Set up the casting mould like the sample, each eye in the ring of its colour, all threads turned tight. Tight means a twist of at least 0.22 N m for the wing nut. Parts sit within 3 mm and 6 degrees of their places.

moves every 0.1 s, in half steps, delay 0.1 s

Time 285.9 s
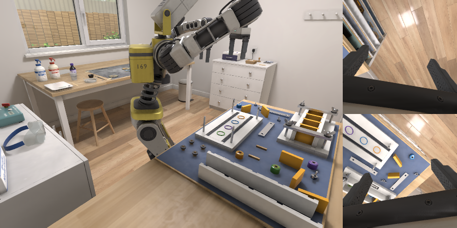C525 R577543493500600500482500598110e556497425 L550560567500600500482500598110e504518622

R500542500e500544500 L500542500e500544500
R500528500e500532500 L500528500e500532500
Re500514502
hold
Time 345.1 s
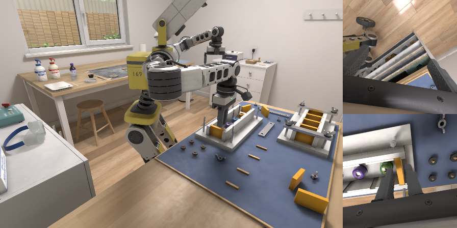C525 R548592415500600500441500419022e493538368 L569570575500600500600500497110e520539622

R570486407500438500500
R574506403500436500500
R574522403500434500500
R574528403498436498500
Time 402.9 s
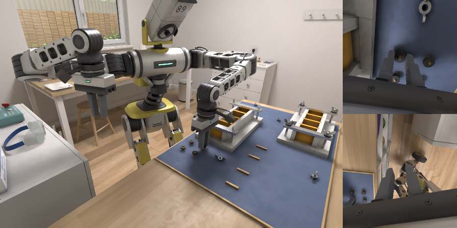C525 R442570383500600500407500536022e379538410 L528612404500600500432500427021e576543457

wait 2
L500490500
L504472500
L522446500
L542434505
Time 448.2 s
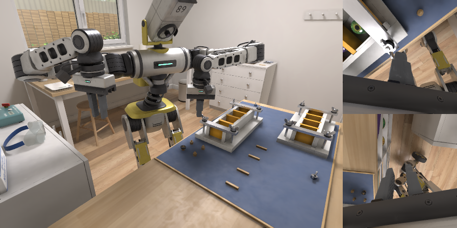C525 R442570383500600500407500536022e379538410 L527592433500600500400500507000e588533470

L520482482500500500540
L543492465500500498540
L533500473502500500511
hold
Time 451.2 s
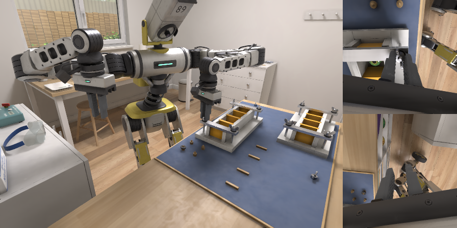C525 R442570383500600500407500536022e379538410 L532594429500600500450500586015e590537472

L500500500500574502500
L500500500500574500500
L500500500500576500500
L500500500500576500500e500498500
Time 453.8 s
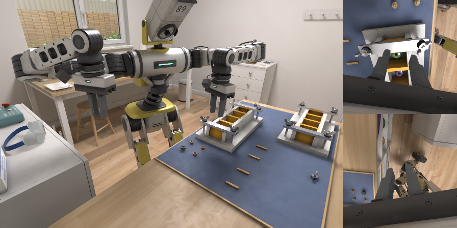C525 R442570383500600500407500536022e379538410 L543585420500600500444500583036e591532474

L529502473500416500500
L529502475500414498500
L531502475500414498500
L531502473498414500500
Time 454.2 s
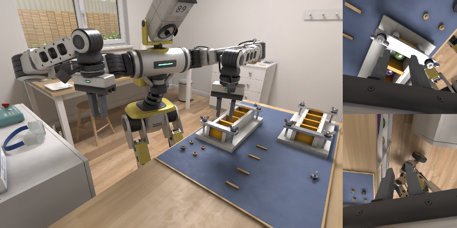C525 R442570383500600500407500536022e379538410 L550586414500600501404500527036e590531473

L529502473498416500500
L526502477500422500500
L522504478500430500500
L516514486500454500500
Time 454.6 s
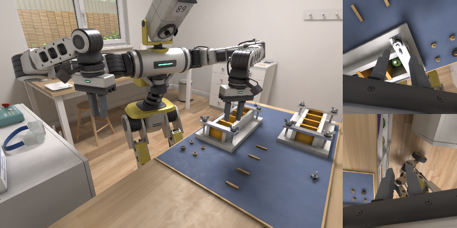C525 R442570383500600500407500536022e379538410 L555586409500600500405500470036e590531473

L508524494500478498500
L502518498
L500506500500498500500
L500500500
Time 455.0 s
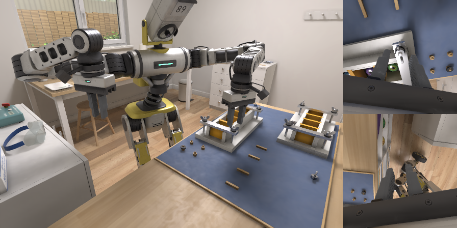C525 R442570383500600500407500536022e379538410 L556589408500600500408500460036e589533472

L500500500
L500502500
L498510500500502500500
L498518500
L500522500
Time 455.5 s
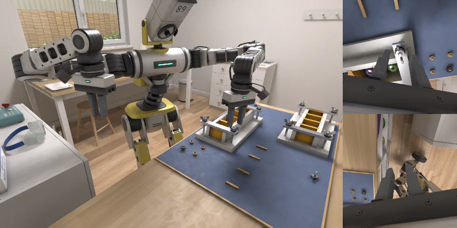C525 R442570383500600500407500536022e379538410 L556591408500600500408500461036e590534472

L500522500e500500500
L500514500e500498500
hold
hold
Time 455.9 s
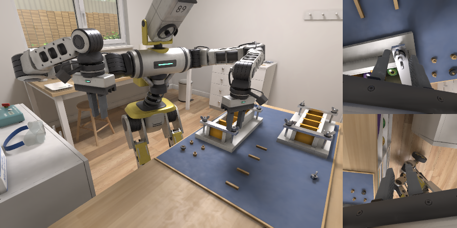C525 R442570383500600500407500536022e379538410 L556594408500600500408500461036e590534472

L500500500500500500464
hold
hold
hold
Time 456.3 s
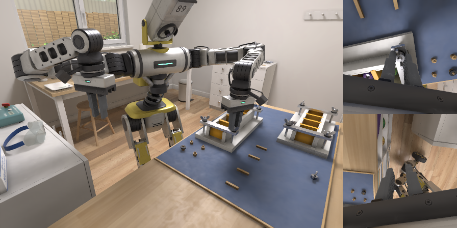C525 R442570383500600500407500536022e379538410 L556594408500600500408500461015e590534472

L500500500500506500500
L500500500500534500500
L500500500500562500500
L500500500500576500500
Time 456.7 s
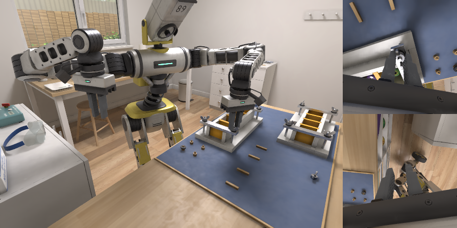C525 R442570383500600500407500536022e379538410 L556594408500600500403500476015e590534472

L500500500500580500500
L500500500500580500500
L500500500500580500500
L500500500500582500500
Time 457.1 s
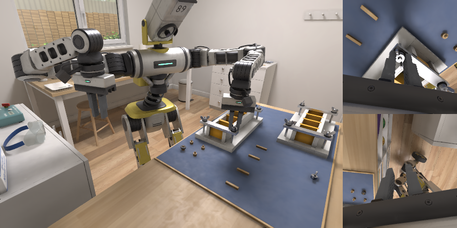C525 R442570383500600500407500536022e379538410 L556594408500600500408500539015e590536472

L500500500500582500500
L500500500500580500500
L500500500500576500500
L500500500500550500500
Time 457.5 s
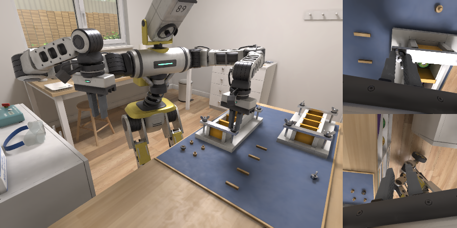C525 R442570383500600500407500536022e379538410 L556594408500600500443500582015e590537472

L500500500500522500500
hold
hold
L500500500500504500517
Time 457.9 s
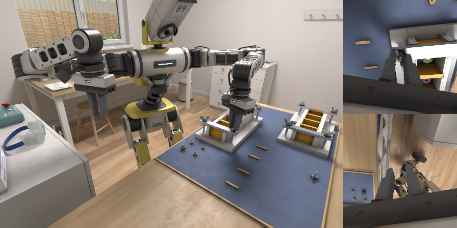C525 R442570383500600500407500536022e379538410 L556594408500600500450500587015e590538472

hold
hold
hold
hold
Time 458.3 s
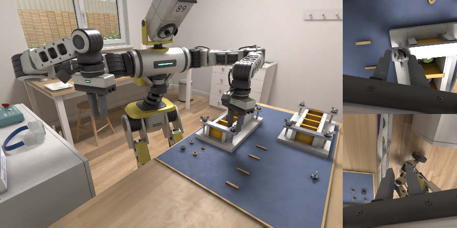C525 R442570383500600500407500536022e379538410 L556594408500600500451500587032e590538472

hold
R516508504500490500512 L500482500
R534518511500478500500 L502462502
R560532517500464500500 L508446514e506468516
R580542522500452500500 L519442532
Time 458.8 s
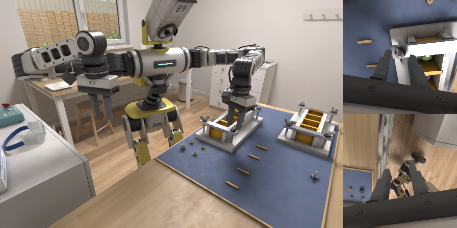C525 R447572385500600500403500526034e382536407 L557589408500600500451500587032e590534473

R597550528500440500500 L535452555
R607556530500434500500 L547468575
R611558532500432500500 L550480585
R611558532500432498500e597488448 L552482587
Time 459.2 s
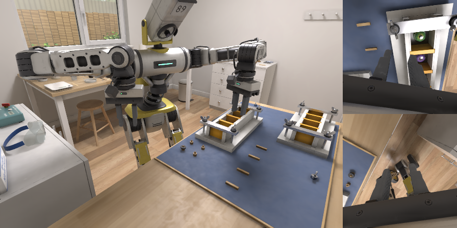C525 R467583391499600500402499482034e399533395 L564580421500600500451500587032e598531488

R609558530500432498500 L552482587
R609556528500432498500 L554482589
R611556530500432498500 L554482587
R607554530500434498500 L552482587
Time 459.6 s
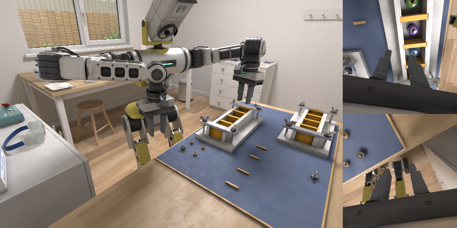C525 R491596398499600501422500437034e423534387 L575576440500600499451501587032e603533509

R590548524498444498500 L552482587
R570542517498458498500 L552482587
R540540509500474498500 L550482585
R516538502 L546484579
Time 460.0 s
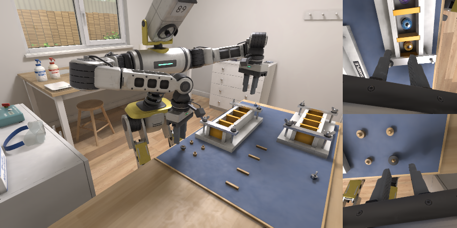C525 R507605403500600500449500414034e438538386 L585573457500600499451501587032e604536524

R504524500 L537486563
L525490543
L514496522
hold
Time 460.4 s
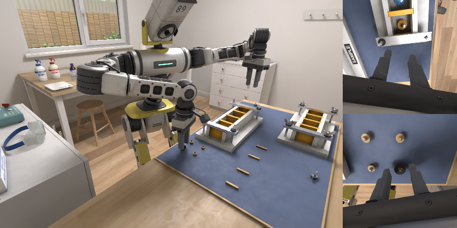C525 R509610403500600500453500412034e440541386 L593570470500600500451500587032e601540538

R500500498
hold
R500502500
R500512500
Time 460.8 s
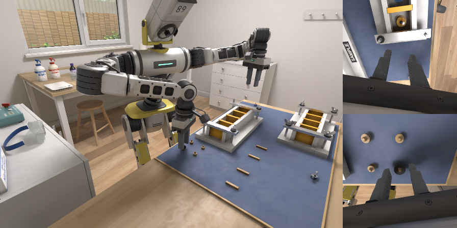C525 R509610403500600500453500412034e440541386 L593570471500600500451500587032e601540538

R498518500
R498514500498498500500
hold
R502500502500500500500
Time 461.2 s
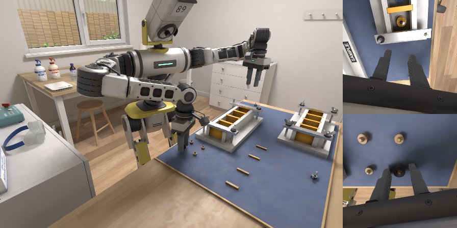C525 R509613403500600500453500412034e440542385 L593570471500600500451500587032e601540538

R502500500500500500466
R500500500
hold
hold
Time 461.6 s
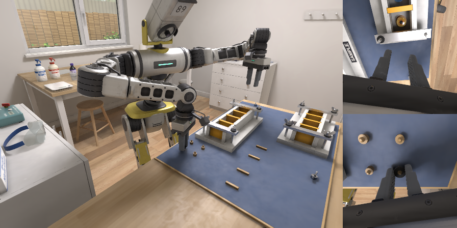C525 R509613403500600499453500412020e441542385 L593570471500600500451500587032e601540538

hold
hold
R498480500500502500500e500482502
R496460498500506500500 Le498494504
R486448496500518500500
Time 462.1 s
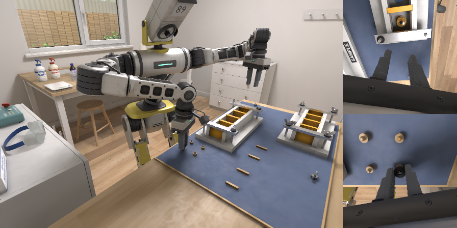C525 R509610403500600499452500412020e440541386 L593570471500600500451500587032e601540538

R474448493502530500500
R466450493502536500500
R466454493500538502500
R466456491500538502500
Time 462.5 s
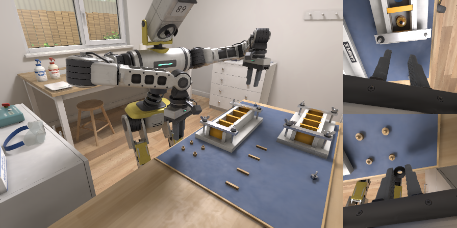C525 R503599402501600500434500425020e434535386 L593570471500600500451500587032e601539539

R466458491500538500500
R464458491500538500500
R466458493500538500500
R470464493500532500500
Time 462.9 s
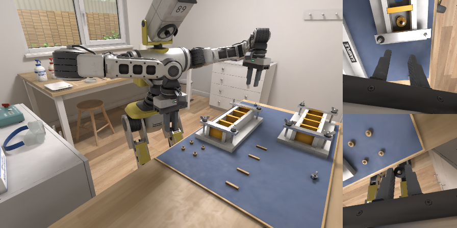C525 R496590400500600500416500446020e426531387 L593570471500600500451500587032e601539539

R476470496500526502500
R486482498500516502500
hold
hold
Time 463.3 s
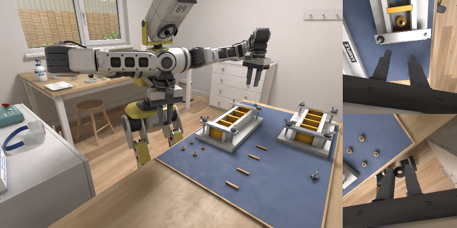C525 R492585399500600500408500460020e420529389 L593570471500600500451500587032e601539539

hold
B500500502
B500500507
B500500514
B500500521
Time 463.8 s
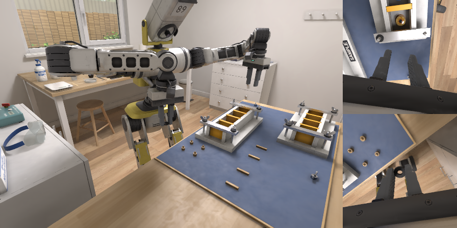C525 R493585399500600500409500459020e421529388 L593570473500600500450500587032e601539540

R502500500 B500500529
L500500502 B500500536
B500500543
B500500549
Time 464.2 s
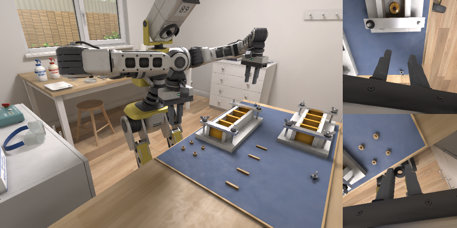C525 R502585401500600500413499451020e431529384 L595570484500600500442500582032e597539550

B500500556
B500500561
L502500502 B500500566
R502500500 B500500571
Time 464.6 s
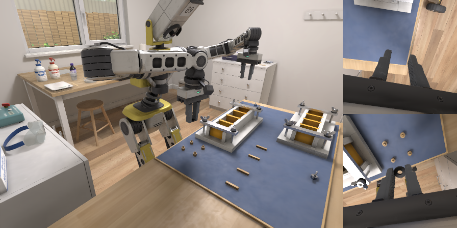C525 R518585407500600499423499437020e450529378 L596570504500600500430500571032e587539568

B500500575
B500500578
B500500581
B500500583
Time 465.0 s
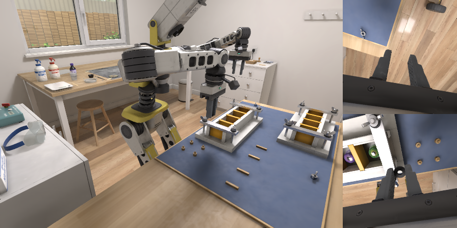C525 R538585419500600499439499421020e477529375 L592570531500600500415500553032e569539591

B500500585
B500500585
B500500586
L498500500 B500500585
